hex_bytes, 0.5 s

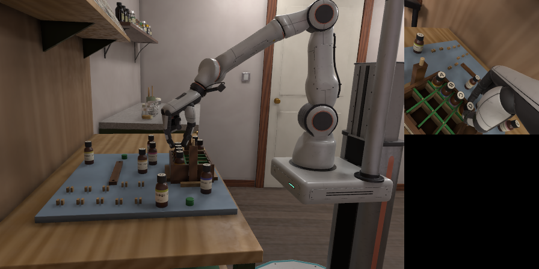R -82 248 1020, -1 100 -1, -92 -2 -39, 11, tips 21 43 176, 22 87 178, 9 64 89, -14 61 80, -31 59 72. Base. Camera 365, 1 21 98, 100 -2 0

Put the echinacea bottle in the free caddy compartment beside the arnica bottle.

7BE8465178007F37AACE780478C8017F98938018037E888E8077C08758017DC860800800800
